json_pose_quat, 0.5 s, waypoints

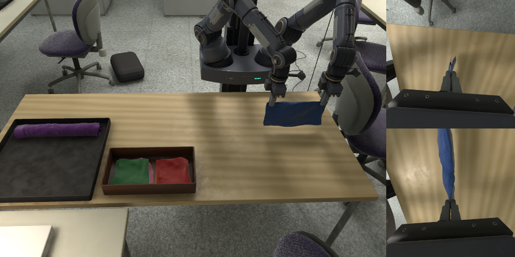R 494 49 162, -8 0 -100, 100 2 -8, 2. L 490 269 161, -8 0 -100, 100 1 -8, 2. Base. Camera 1501 -313 927, -74 2 -67, 2 100 1
{"right": {"position": [0.494, 0.049, 0.162], "rotation": [0.029, -0.700, -0.713, 0.029], "gripper": 0.002}, "left": {"position": [0.490, 0.269, 0.161], "rotation": [0.028, -0.702, -0.711, 0.028], "gripper": 0.002}, "base": [0.000, 0.000, 0.000]}

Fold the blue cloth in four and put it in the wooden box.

{"right": {"position": [0.423, -0.006, 0.162], "rotation": [0.053, -0.700, -0.710, 0.058], "gripper": 0.000}, "left": {"position": [0.421, 0.215, 0.162], "rotation": [0.055, -0.703, -0.707, 0.056], "gripper": 0.000}}
